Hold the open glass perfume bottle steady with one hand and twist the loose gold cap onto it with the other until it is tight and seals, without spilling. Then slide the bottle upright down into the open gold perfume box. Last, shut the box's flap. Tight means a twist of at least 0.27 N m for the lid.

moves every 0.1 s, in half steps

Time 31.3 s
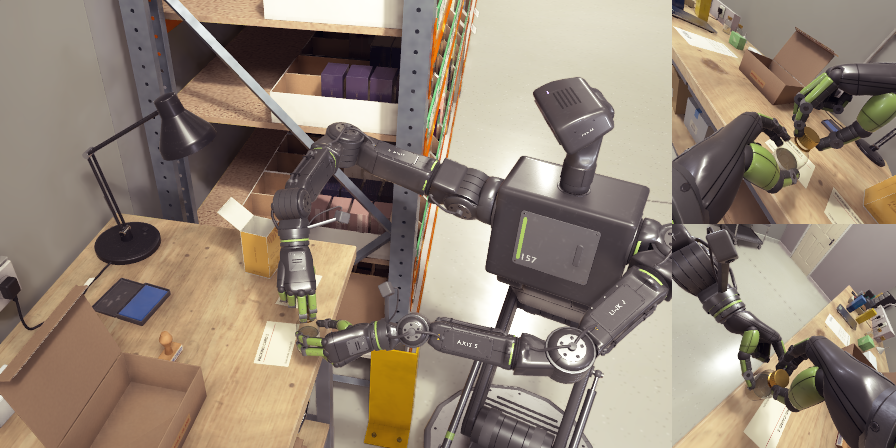C537 R481734491500600500503500400021t516529624i524565625m506564624r490543556l478542550e502688584 L484747487430535563567500574042t515482624i524424625m507425625r490457556l478458551e608732458

R502500497500586500500e511500525
R501500498500584500500
R502500501502584501500
R502500501503588499500
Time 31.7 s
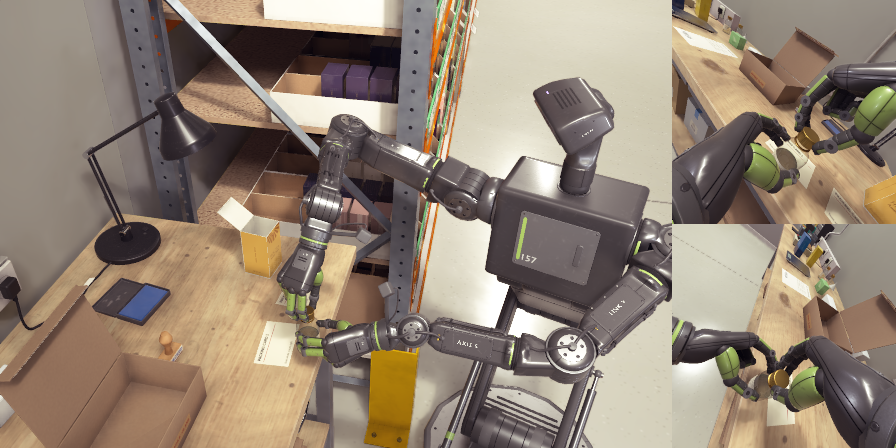C537 R481734491500600500443500418021t516528624i523565625m506564625r490543556l478542550e504685587 L484747487430535563567500574042t515482624i524424625m507425625r490457556l478458551e608732458

R502502501501590498500
R502502501500594500500
R500502500500598500500
R500502500501600498500t501527490i498485495
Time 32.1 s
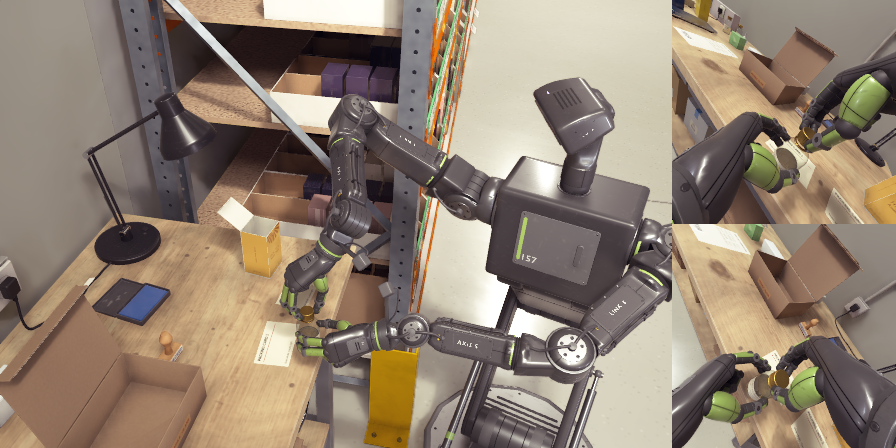C537 R481734491500600500404500473021t516528624i523564625m506564625r490543556l478542550e507667575 L484747487430535563567500574042t515482624i524424625m507425625r490457556l478458551e608732458

R499502502503602499500
R501504503503602499500e511470397
R501502503501602498500e493506410
R501502503501600498500
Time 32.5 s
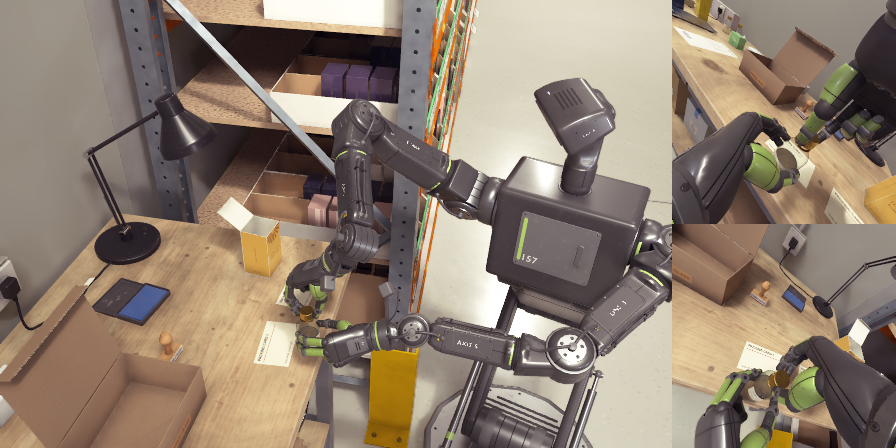C537 R481734490500600499411500545021t515528624i523564625m506564625r490543556l478542550e510660554 L484747487431535563567500574042t516482624i524424625m507425625r490457556l478458551e608732458

R501504503501572498500e498510438
R503502502501532498500
R502502504
hold
